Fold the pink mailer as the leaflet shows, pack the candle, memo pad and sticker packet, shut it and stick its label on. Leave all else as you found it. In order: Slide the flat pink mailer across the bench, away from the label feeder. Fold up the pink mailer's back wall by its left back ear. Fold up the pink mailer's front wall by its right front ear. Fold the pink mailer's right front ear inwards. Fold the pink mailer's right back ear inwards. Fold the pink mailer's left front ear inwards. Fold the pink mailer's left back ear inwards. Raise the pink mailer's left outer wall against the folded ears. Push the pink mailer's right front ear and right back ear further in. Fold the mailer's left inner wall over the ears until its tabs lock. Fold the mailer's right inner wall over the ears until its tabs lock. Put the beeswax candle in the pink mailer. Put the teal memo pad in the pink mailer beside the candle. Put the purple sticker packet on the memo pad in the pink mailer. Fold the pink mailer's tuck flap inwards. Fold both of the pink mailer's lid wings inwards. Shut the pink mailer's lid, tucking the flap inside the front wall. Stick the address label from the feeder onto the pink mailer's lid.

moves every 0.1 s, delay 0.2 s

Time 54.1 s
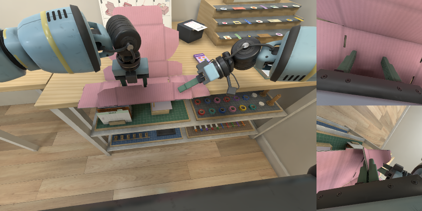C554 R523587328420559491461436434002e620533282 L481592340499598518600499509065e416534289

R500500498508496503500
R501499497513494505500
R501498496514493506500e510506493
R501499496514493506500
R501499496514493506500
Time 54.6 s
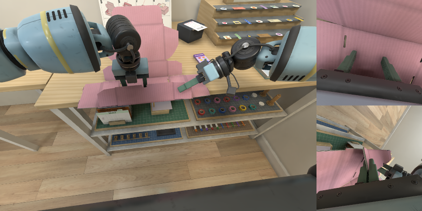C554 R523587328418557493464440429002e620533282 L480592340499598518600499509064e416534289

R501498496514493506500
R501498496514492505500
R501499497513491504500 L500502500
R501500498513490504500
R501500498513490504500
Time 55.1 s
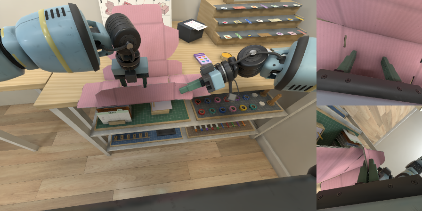C554 R523585325413549497480460411002e625538277 L480591340499598518600499509064e416534289

R501500497513490503500
R501500497513490503500
R501500497513490503500
R501500497514490503500e500502500
R501500497514491502500
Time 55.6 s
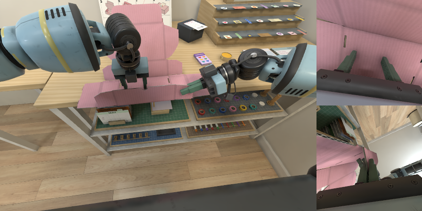C554 R524585324410544493500484401002e627544276 L481592340499598518600499509064e416534289

R500500497515492502500
R500500496516493501500
R501500496516494501500
R501500497514495501500
R500500498508496501500
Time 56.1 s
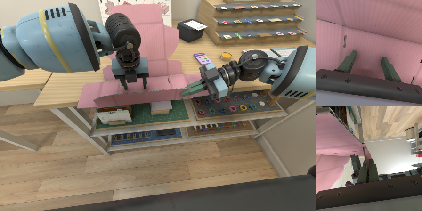C554 R524585322410543492515514402002e627547275 L480591340499598518600499509064e416534289

R500499499503498500500
hold
hold
R500500500501502501532 L499504499
R500500500502503501540 L498506498500499501500
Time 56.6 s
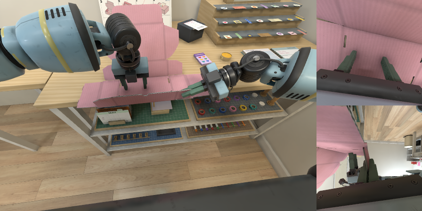C554 R524585321410543493520524405002e628547274 L481591340499598518600499509064e416534289

R502501503498503496540
R504503506493504491540 L499506499499499501500
R504504507490505489540
R505504507489505489536
R505503508490504489500
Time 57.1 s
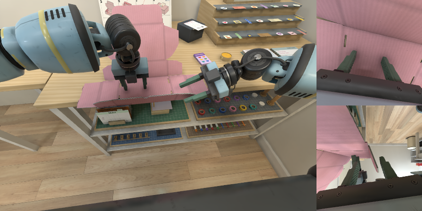C554 R525586323413550495515518403059e628545274 L480592340499598518599499510065e416534289

R504503509491504490500
R501503515494503494500
R499502522
R497501525e484498514
R495501526e483498514
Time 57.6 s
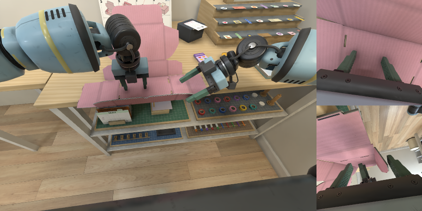C554 R527587329422562492510500401088e624539279 L480592340499598518599499510065e416534289

R492501524
R489502521500500500500
R483500515
R478500508
R476500499
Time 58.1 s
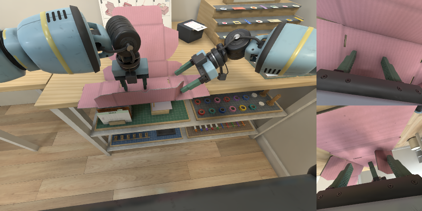C554 R523588341422561491511500401088e615541287 L480593340499598518599499510064e416534289

R476500494
R476500490
R482500490
R507500498
R535501507e519501489
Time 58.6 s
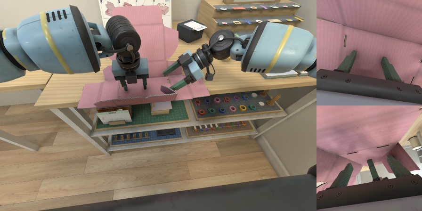C554 R511588340422562492511500401088e608540292 L480593340499598518599499510064e416534289

R548501513e521502487
R546500517e516503489
R539500523
R531501528
R514500535
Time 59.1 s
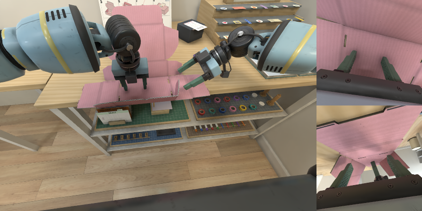C554 R530588345421561492510500401088e615540287 L480592340499598518599499510064e416534289

R498500539
R485501528
R478501513
R474501501
R474500495
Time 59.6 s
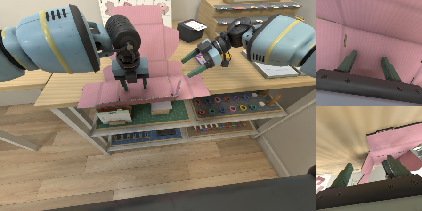C554 R532588360421561491511500401088e604544294 L480592340499598518599499511064e416534289

R485500485e508493496
R499500476
R507500473
R506501472
R504501472
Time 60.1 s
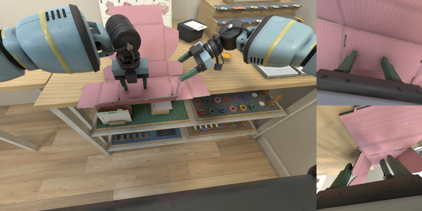C554 R525588353422562492510500401088e605542294 L480592340499598518599499511064e416534289

R502500473
R495500477
R487500484
R479501491
R473501496e485494510
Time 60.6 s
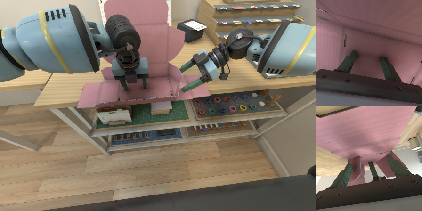C554 R524588339422562492510500401088e616540286 L480592340499598518599499510064e416534289

R473502499e483495511
R474501499500500500512
R478502496
R482501495
R490501497
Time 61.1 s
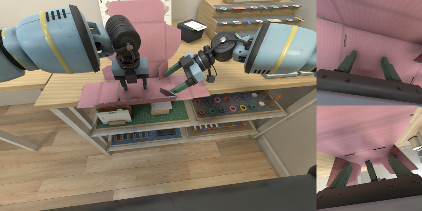C554 R511589337422562492510500401099e609539291 L480592340499598518599499510064e416534289

R496501500
R498500506
R498500513
R498501517
R498501515
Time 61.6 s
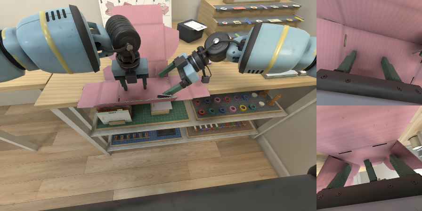C554 R507588338422562492511500401100e606539293 L480592340499598518599499510064e416534289

R498501510
R502500504500500500490
R515496497500500500484
R529492494
R535487495
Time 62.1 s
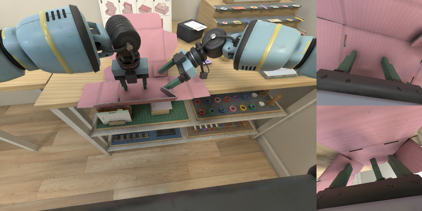C554 R508588343422562491511500401085e603540295 L480592340499598518599499510064e416534289

R532485497e522490485
R519490499e513494491
R506497500e504497497
hold
hold
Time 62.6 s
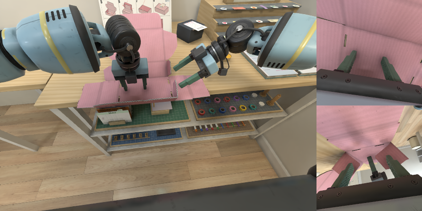C554 R522582340422562492510500401084e614537287 L480592340499598518599499510064e416534289

hold
hold
R500501501
R500501502
hold
hold
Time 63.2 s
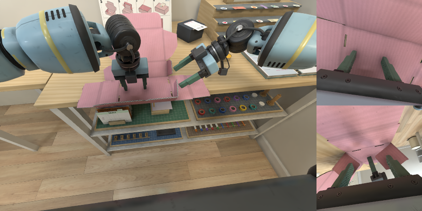C554 R522582340422562492511500401084e614537287 L480592340499598518599499510064e416534289

hold
R501488500511492495486 L499482500
R502476500521484490500 L499460500
R502471499524482488500 L499448500500498499500
R501474500524481488500 L497453498499496497523
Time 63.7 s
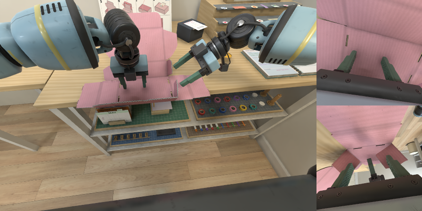C554 R522579340426566492519510402077e614535287 L480586339498598517599500510064e416533288

R496481500522480487500 L491467496498490492500
R490488500520480485500 L486481494496483486500
R483494499518479483500 L481491492495477482500e465504486
R480498499517478482500e466477510 L480496491494475480500
R480500499517478482500 L480497491494474479500
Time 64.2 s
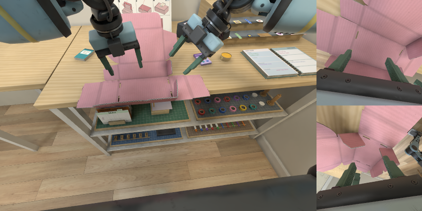C554 R520568340448585500559536428070e607522289 L475568337511598514594485530087e410525285

R480499500517479483500 L479497491494474479500
R479500501516479483500 L479498491494474479500
R479500501515478482494 L479499491493474480500
R481506500512476482500 L479504487489476480500
R483513500508476483500e464495504 L479509482485478480500
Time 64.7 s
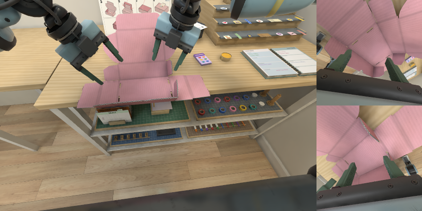C554 R509568341478597512592525470069e588512294 L464566332542589515556461573087e388532274

R486524500504480486500 L479514479482480481500
R489533500502484490500 L479517477480482481500
R495543500500491494500 L480519477479483481500
R498545501500497498500 L482520478480483482500
R500529500 L488526483484487486500
